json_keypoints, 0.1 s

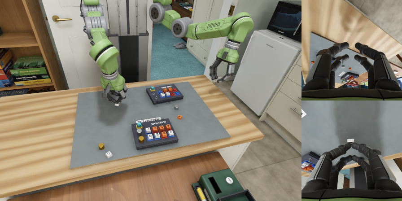R 495 -112 67, -28 10 -95, -34 -94 0, 0, tips 18 -9 147, 18 7 147, -18 7 146, -18 -5 146. L 469 387 111, 13 -20 -97, 84 54 0, 14, tips 18 15 147, 18 -15 147, -18 -15 147, -18 15 147. Base. Camera 1118 -107 546, -76 18 -63, 20 98 4
{"right": {"points": [528.8, -124.1, 180.9, 498.1, -102.2, 66.5, 491.3, -121.0, 66.5], "thumb": [18.2, -8.6, 146.9], "index": [18.4, 7.4, 146.8], "middle": [-18.4, 6.6, 145.9], "ring": [-18.4, -5.0, 145.8]}, "left": {"points": [454.0, 411.2, 227.7, 483.7, 396.2, 111.2, 454.7, 377.7, 111.2], "thumb": [18.0, 15.0, 146.5], "index": [18.4, -15.3, 146.7], "middle": [-18.4, -14.9, 146.8], "ring": [-18.4, 15.0, 146.6]}, "base": [0.0, 0.0, 0.000]}

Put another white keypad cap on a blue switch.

{"right": {"points": [512.7, -64.1, 195.4, 478.9, -46.3, 81.2, 474.4, -65.8, 81.3], "thumb": [18.2, -0.6, 143.7], "index": [18.4, -3.7, 141.8], "middle": [-18.4, -2.0, 142.4], "ring": [-18.4, 3.5, 141.5]}, "left": {"points": [453.8, 411.8, 227.5, 483.6, 396.7, 111.0, 454.5, 378.2, 111.1], "thumb": [18.0, 15.7, 146.3], "index": [18.4, -15.6, 146.8], "middle": [-18.4, -14.8, 147.1], "ring": [-18.4, 15.1, 147.1]}, "base": [0.1, 0.1, 0.000]}
